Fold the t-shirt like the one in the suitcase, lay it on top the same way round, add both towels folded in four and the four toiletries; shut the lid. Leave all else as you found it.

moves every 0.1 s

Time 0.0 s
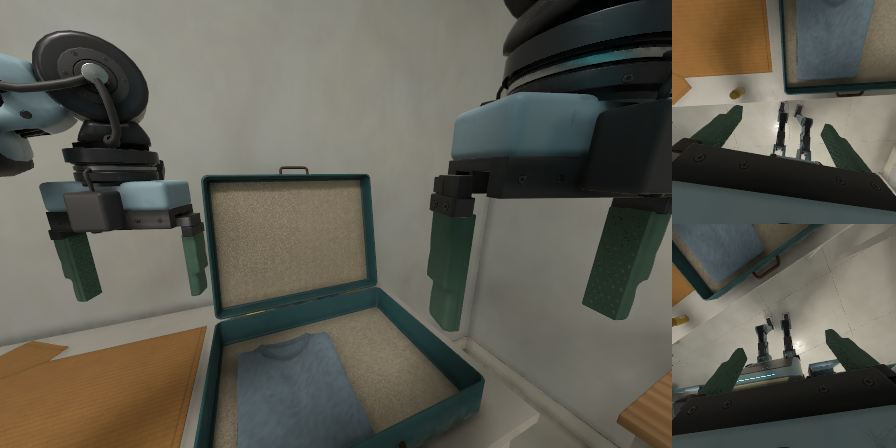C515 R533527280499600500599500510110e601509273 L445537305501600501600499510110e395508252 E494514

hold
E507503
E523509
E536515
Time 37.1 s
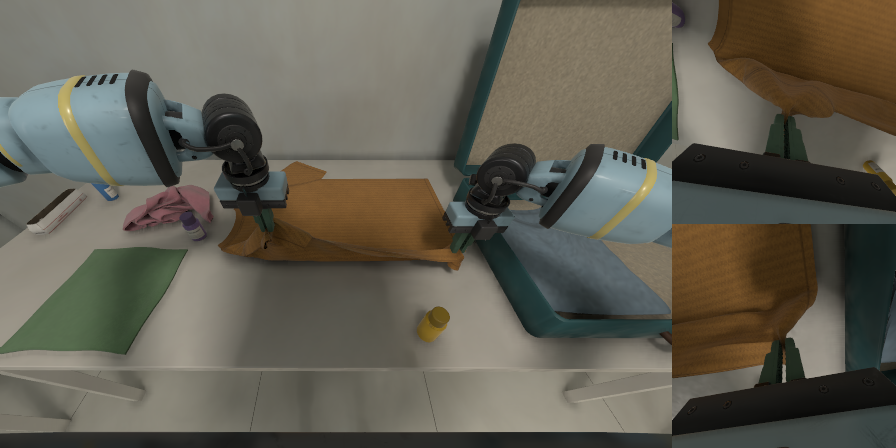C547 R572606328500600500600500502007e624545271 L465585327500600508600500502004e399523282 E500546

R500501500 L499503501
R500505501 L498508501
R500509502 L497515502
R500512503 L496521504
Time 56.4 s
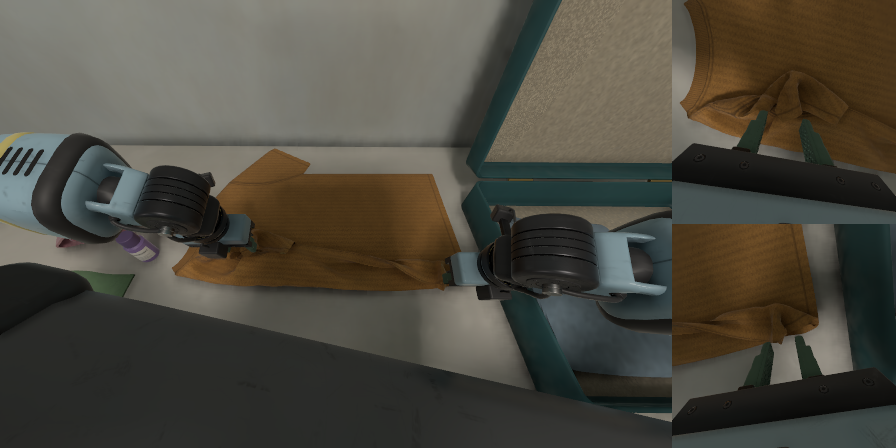C556 R560609289500597525600500501031e632546246 L449607307499597524600500501046e375534282 E511554

R498520499 L500517499
R499520500 L500518500
R500517500 L500516500e502505503
R501513500 L500511500e501502502
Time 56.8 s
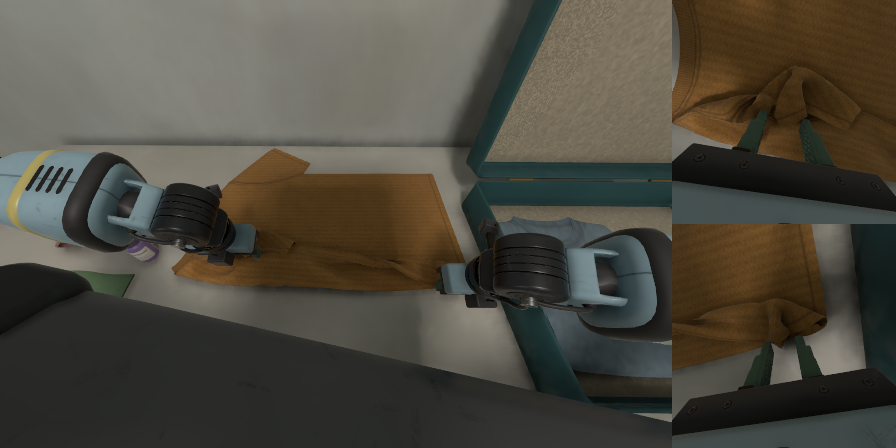C556 R560617288499597525600500502031e631550247 L449614307499597524600500501046e377537283 E511554

L500506500e500501501
R500502500500500500497 Le501500501
R500500500500500500509
R500500500
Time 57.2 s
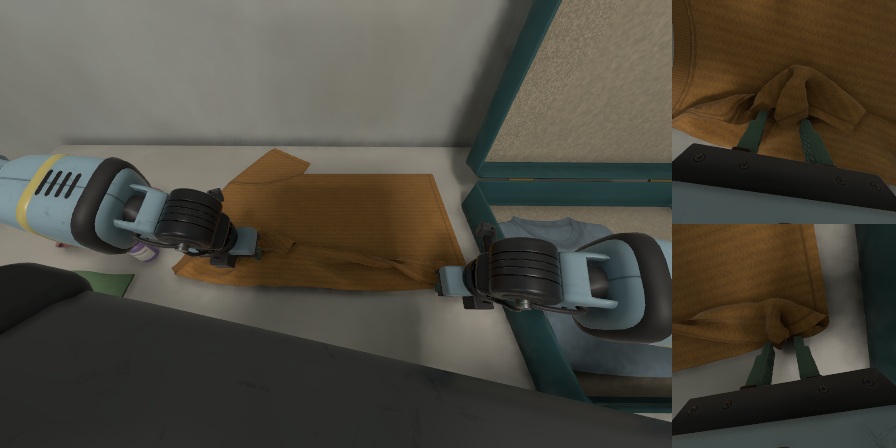C556 R560619288499597525600500501030e631551247 L449616307499597524600500501046e377537284 E511554

hold
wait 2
R500500500500500500490 L500500500500500500490
R500500500500500500490 L500500500500499500490
R500500500500500500490 L500500500500499500490
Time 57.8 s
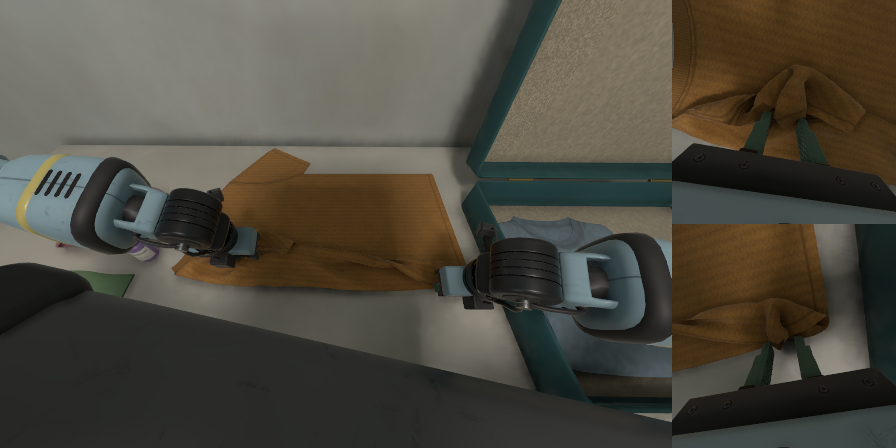C556 R560619288499597525600500501030e631551247 L449616307499597524600500502036e377537284 E511554

L500500500500500500490
L500500500500501500490
L500500500500500499490
R500500500500500500490 L500500500500500500490
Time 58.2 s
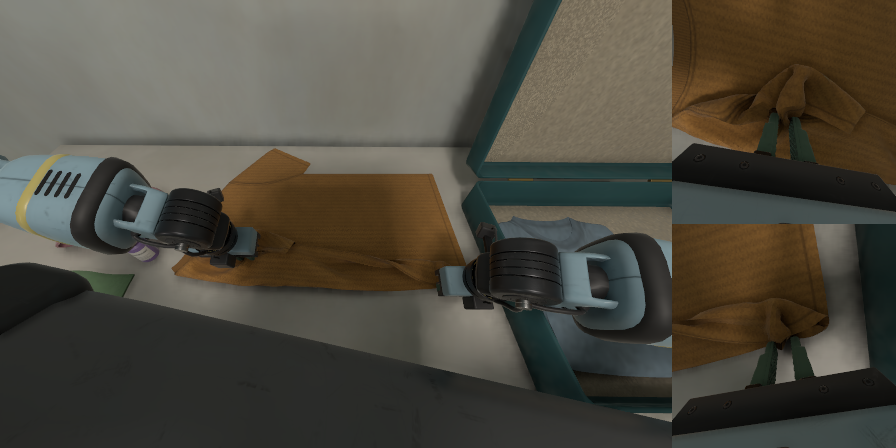C556 R560619288499597525600500501020e631551247 L449616307500597524600500502016e377537284 E511554

R500500500500500500490 L500500500500500500492
R500500500500500500495 L500500500500500500494
R500500500500500500495
L500500500
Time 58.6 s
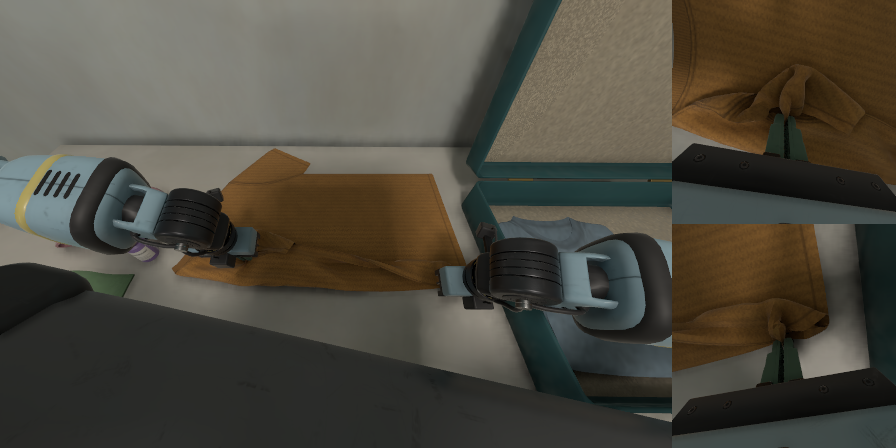C556 R560619288499597525600500502003e631551247 L449616307500597524600500502004e377537284 E511554

hold
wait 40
R501497499499500500500 L499495498499500500500
R501494498498500500500 L499489495497500500500
R502490496497500500500 L498482492496500500495
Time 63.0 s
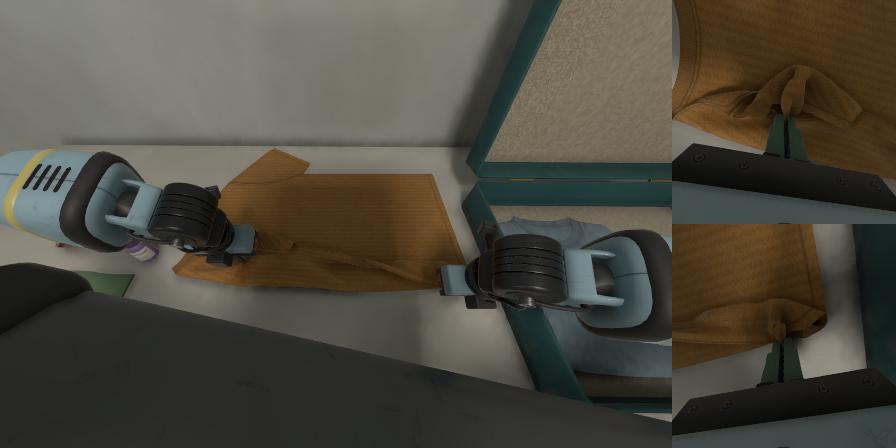C556 R560617288499597523600500502003e631550247 L448613305500598521600500502004e376536283 E511554

R503488495496500500500 L496478490495500500500
R503487495495500500500 L495476489494500500500
R503488496495500500500 L495476489494500500500
R504489497496500500500 L496476488494500501500
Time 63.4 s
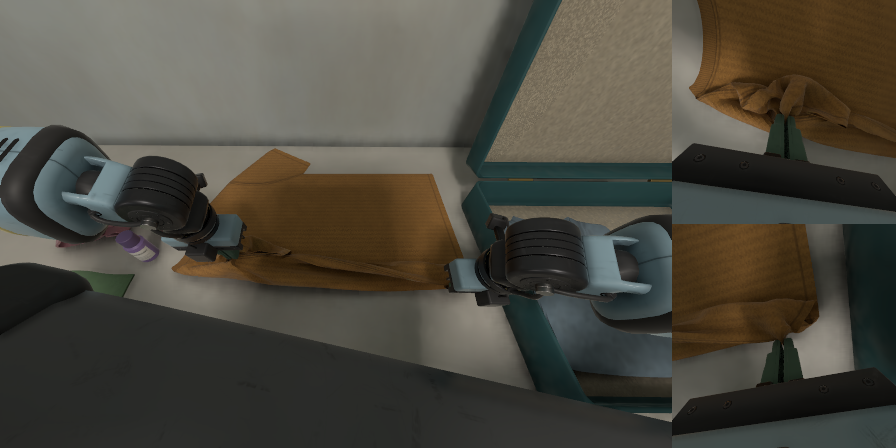C556 R562612286499599517600500502003e632547246 L447602300500599513600500502003e373533279 E511554

R504490497496500500500 L495477487493500501500
R504490497495500500500e501496499 L495478486493500500500e494490491
R504491497495500500500e500493500 L494478484493500500500
R505492497495500499500e501491500 L493478482493500500500
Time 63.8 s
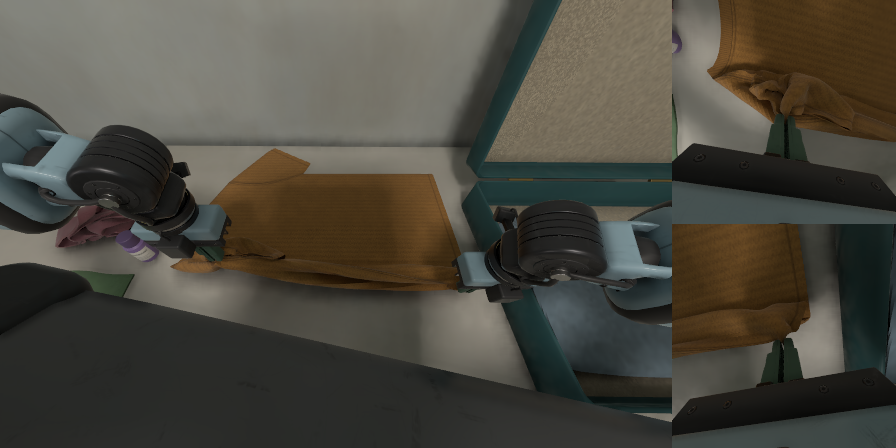C556 R564608285500599510600500502003e633544245 L444592294500600503600500502003e370529275 E511554

R505492497495500500500 L493478482493500500500
R504492497495500500500 L493478484493500501500
R504491497495500500500 L494477486493500501500
R504491497494500500500 L495477490493500500500
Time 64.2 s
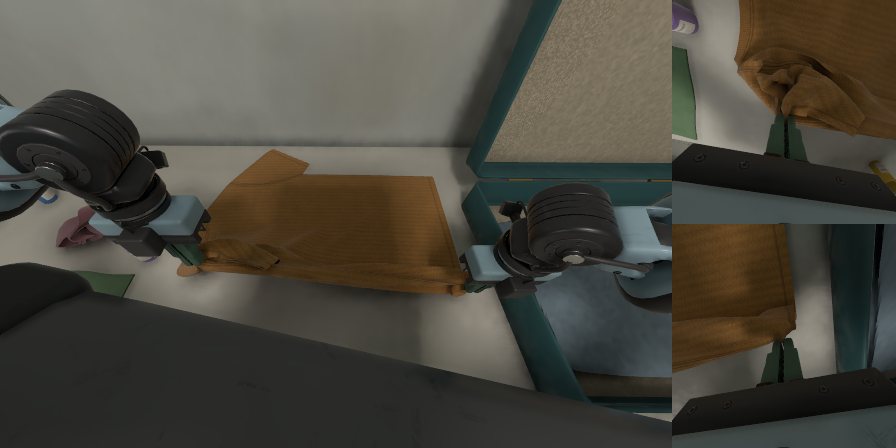C556 R565604283500600503600500502003e633542245 L442582287500600494600500502003e367527270 E511554

R504491498494500500500 L496476494493500500500
R504490500493500499500 L497475498493500501500
R505489502493500499500 L497475499493500501500
R504490504494500500500 L497479500494500500500
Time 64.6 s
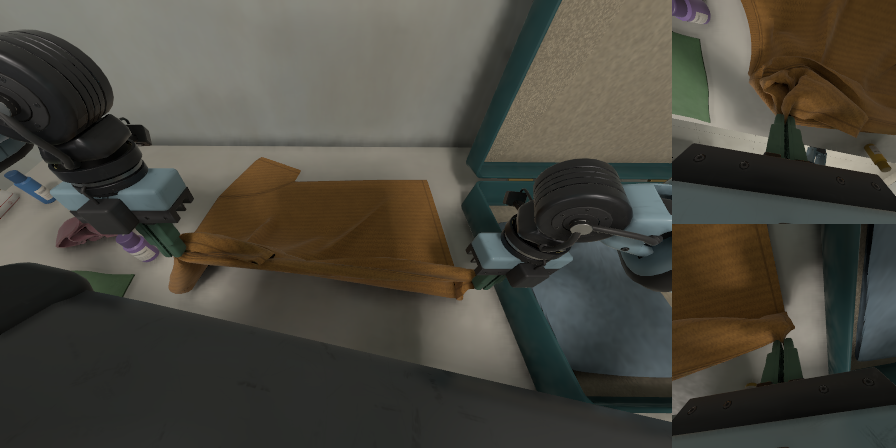C556 R567600284500600493600500502003e632540246 L441572286501599484600500502003e368525270 E511554

R503493503496500500500 L497485500495500500500
R502496501498500500500 L498492501
R501499500499500500500
hold
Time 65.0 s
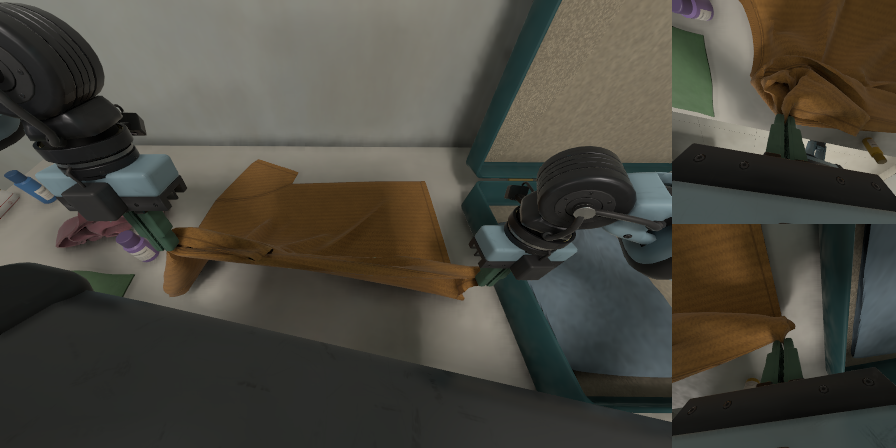C556 R568598284500599490600500502003e632539247 L440569286501598480600499501003e368524270 E511554

hold
hold
R501500501 L500500502 B499500501
R502500502 L501500504 B498500502
R503500503 L502500505 B496499503
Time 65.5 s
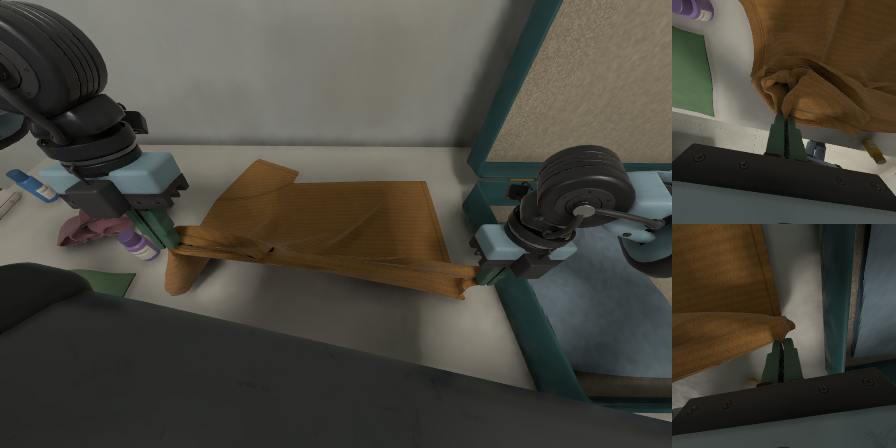C556 R568598285500599490600500502003e632539247 L441569287501598480600499502003e368524271 E511554

R503500503500501499500 L502500506500501501500e504494504 B494499503
R504501504500502499500 L503500508 B493499504
R505500505 L504500510500501500500 B492499506
R506500506500501500500 L505501513500502500500 B491499507
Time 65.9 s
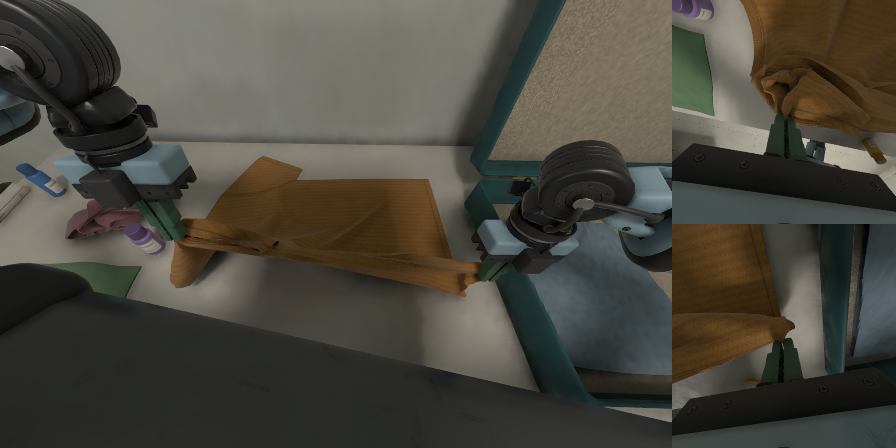C556 R569598287500599489600500500003e632539247 L442568290500598480600500500003e370521273 E511554

R507500506500502500500 L506500515 B489499508
R507500507 L507500515500502500500 B488499508
R507500507501502500500 L507500516501502500500 B487499509
R508500508500502500500 L508501518501502501500 B487498510
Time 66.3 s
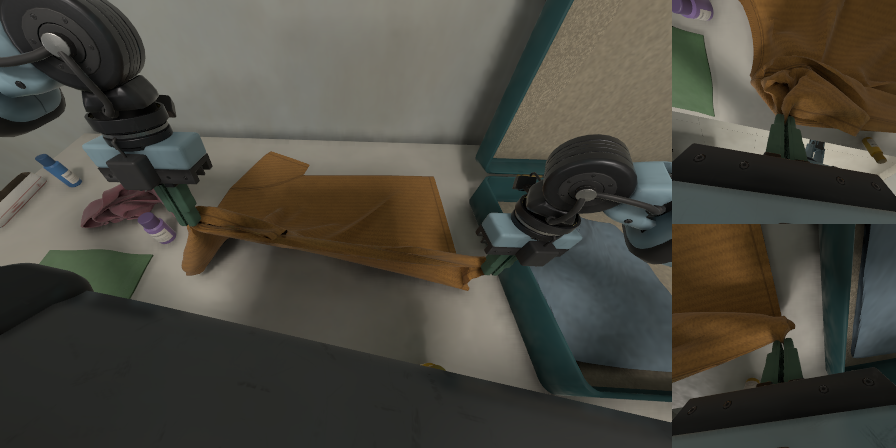C556 R573598290500599490600500497003e633539247 L445568298500598480600500497003e374520278 E511554

R509500509500503499500 L509501519500502501500 B486498511
R510501510e500496500 L510500520500502500500e513494512 B485498511
R510500509500502500500 L509500521500503500500e514493512 B484498511
R509499509500503500500 L509500521 B484498511
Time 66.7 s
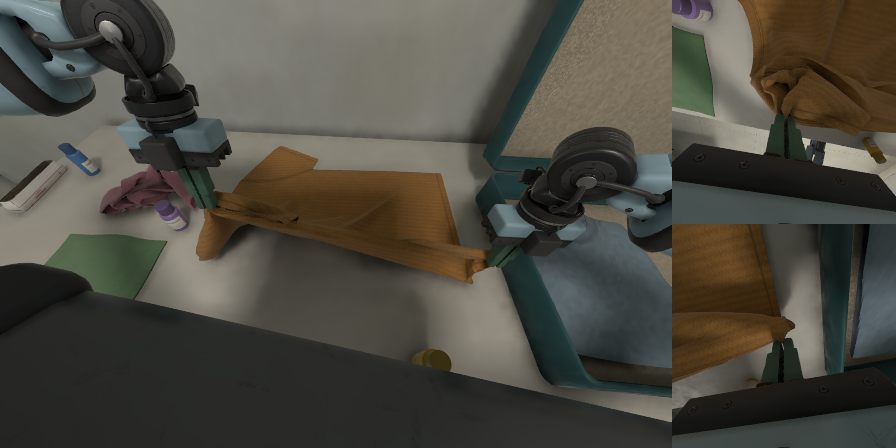C556 R576598294499599489600500494003e633538247 L449568306499598479600500493003e380518284 E511554

R510500510500503500500 L510501521501502501500 B483498512
R511501510500502500500 L511501522501503500500 B483498512
R511501509500502499500 L511501521501503500500 B483498512
R510500509501503499500 L511500521500503500500 B484498512
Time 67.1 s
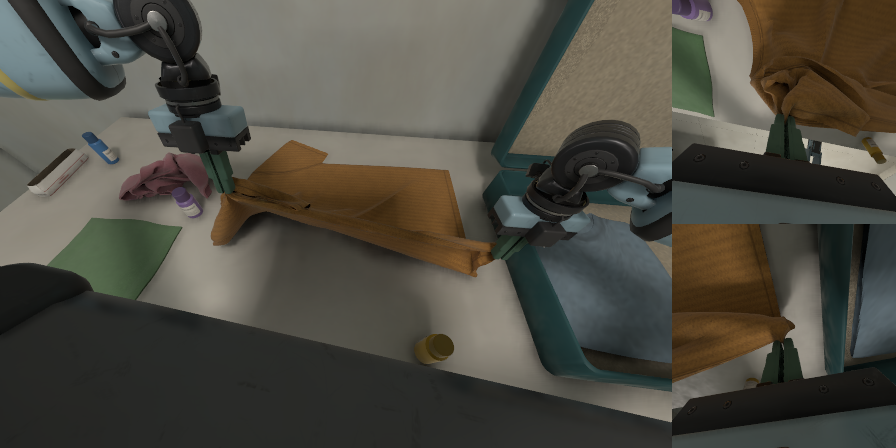C556 R581598299499599489600500490003e633538247 L454568315498598480599499490003e387517290 E511554

R510500510500503500500 L511501521500502501500 B484498512
R511500510500502500500 L511501521501502501500 B484498511
R510500509500502500500 L511501520501503500500e517496510 B484498511
R510500507500503499500 L511500519 B485498511
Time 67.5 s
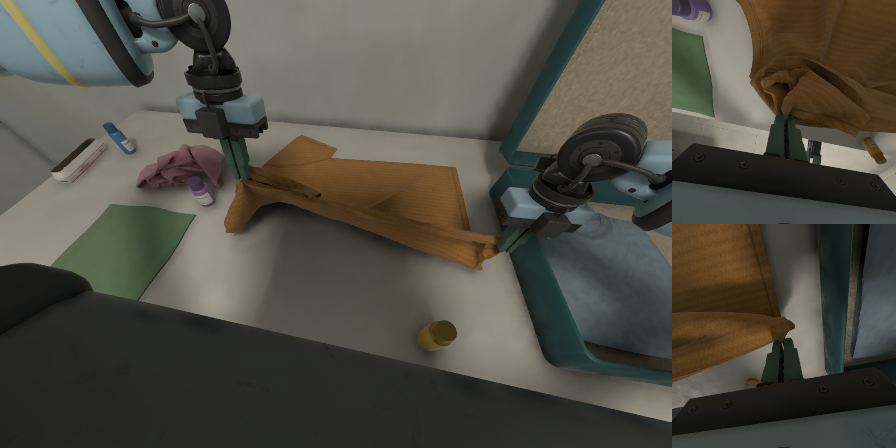C556 R584598302498599490599500487003e632539246 L458569323498598480599500487003e394516294 E511554

R509500507 L510500518500502500500 B486498511
R509500508500502500500 L509501517500502501500 B486498510
R508500508500502500500 L509501516501502501500 B487499509
R508500505 L509501514501502501500 B489499508
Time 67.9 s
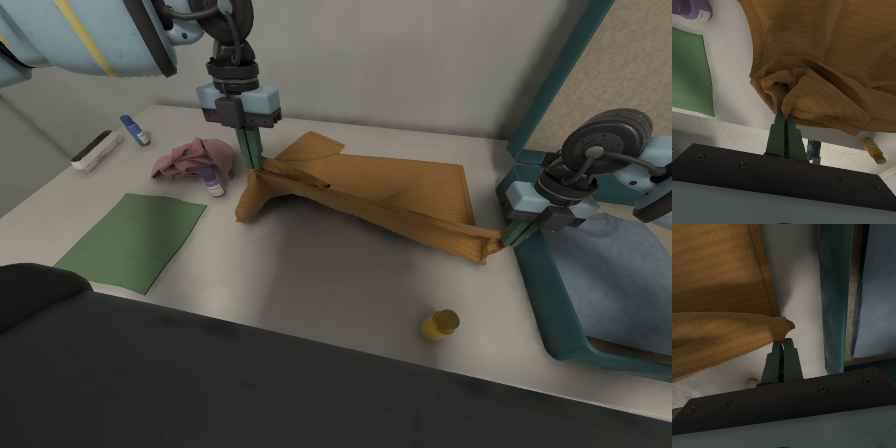C556 R588598306498599489599500484003e632539247 L463568330497598480599500484003e401516299 E511554

R507500505501501499500 L507501513 B490499507
R506501505500502500500 L506501513500501500500 B491499506
R505500504500502500500 L506500510 B492499506
R504500503 L504500508501501500500 B493499505
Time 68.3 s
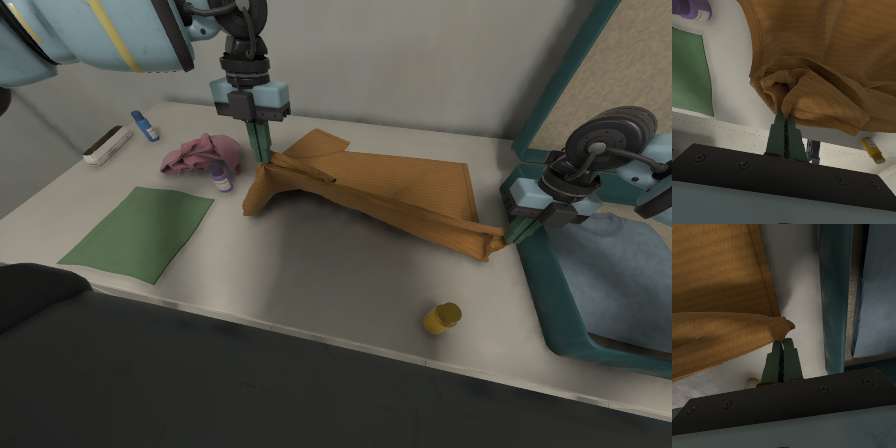C556 R591598308498599490598500482003e632539247 L466568335497598480598499482003e405516301 E511554

R504500503 L503501507501501501500 B495499504
R503500502 L502501505500501501500 B497499502
L501501503 B498500501
R501500501500501500500
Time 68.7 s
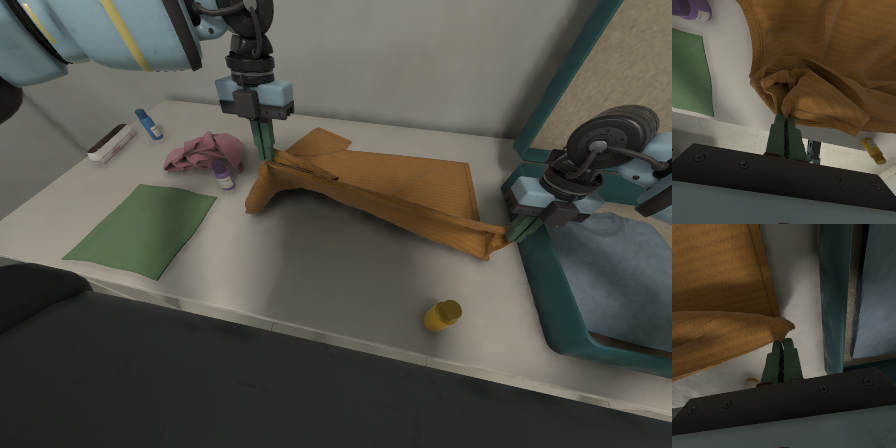C556 R591598308498599490598500482003e632539247 L467569336496598480598500481003e407517301 E511554

L499500501
hold
R501501500
hold
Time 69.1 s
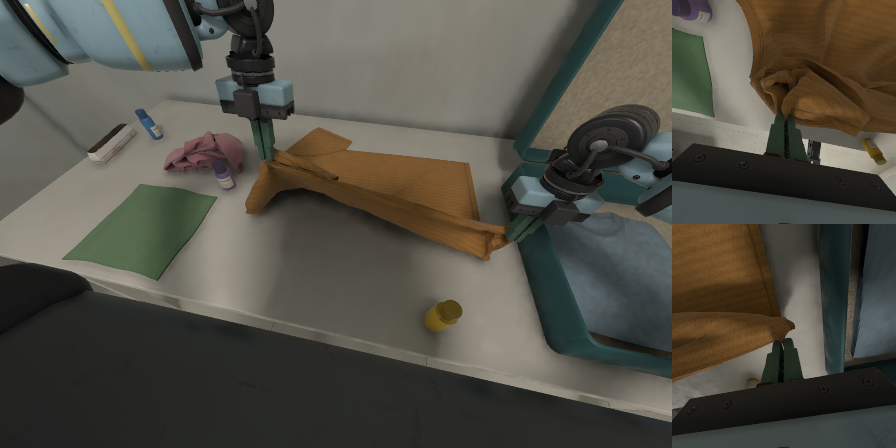C556 R591598308498599490598500481003e632539247 L467569337496598480598500481003e407517301 E511554

hold
R500500500 L500500500
R500500500 L500500500 E492498
E473494
E455489
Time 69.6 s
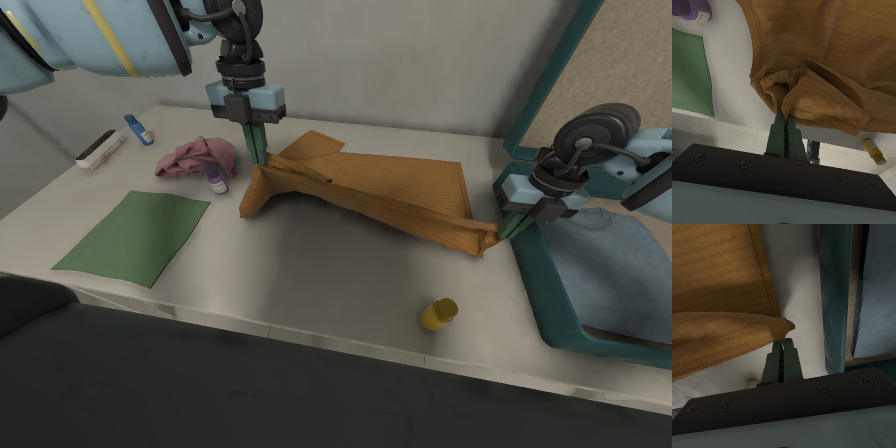C555 R587598313498599490599500487003e630539254 L461569334497598480599500487003e403517295 E508554

E453489
E467492
hold
hold
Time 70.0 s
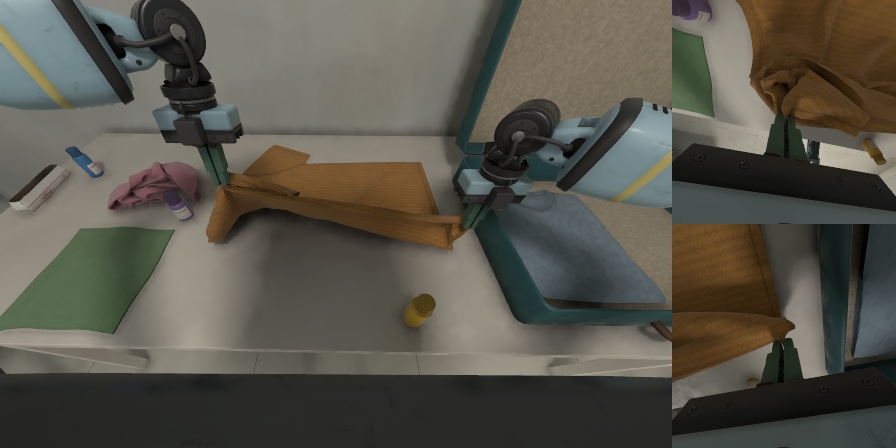C553 R574599324500599490600500501003e625540272 L446570327500598480600500501003e395518280 E500552

hold
hold
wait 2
R500501498501500500500 L500503496501500500500
R500501495 L501508491
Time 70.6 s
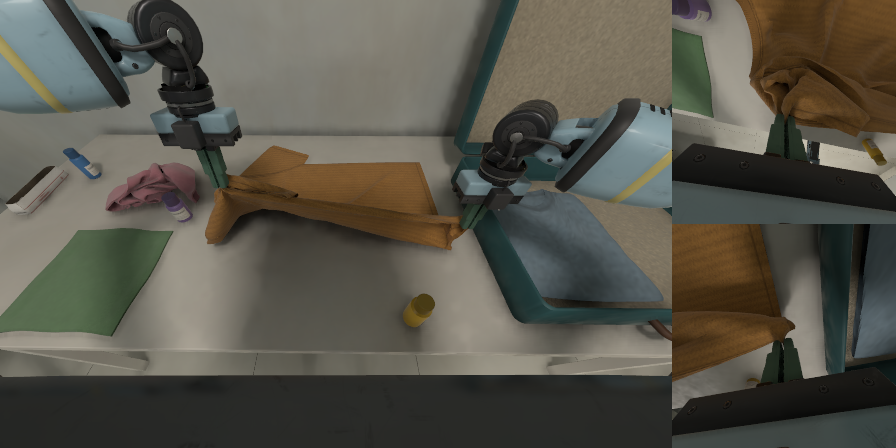C553 R573599323500600491600500501003e625540272 L446571326500598481600500501003e394518280 E500552

R500502491502500500500 L503513486502500500500
R499503489504500500500 L504516483503500500500
R499504488504500499500 L503518482504500500500
R499504488504500499500 L503519482504500500500
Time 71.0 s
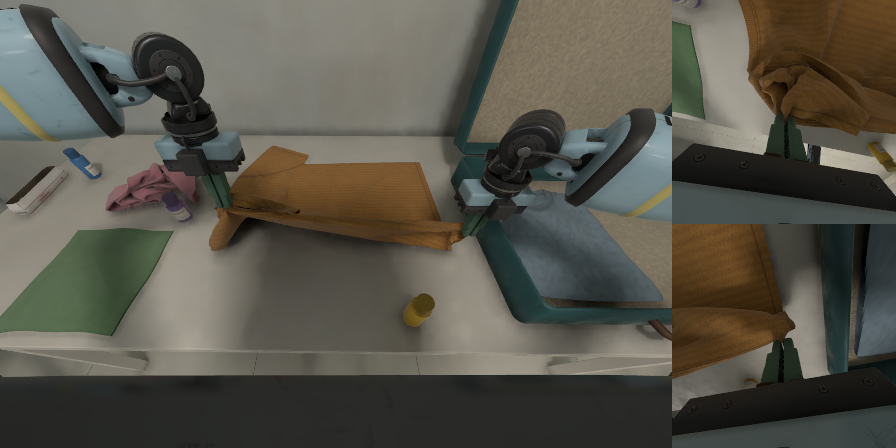C553 R573600319500600496600500501003e628541268 L448578319500599486600500501003e389520277 E500552

R499505489504500500500 L503519483504500500500
R500506489503500500500 L503519483503500500500
R501506488502500500500 L503520483503500500500e491504494
R500506487 L502520483503500500500e493504495
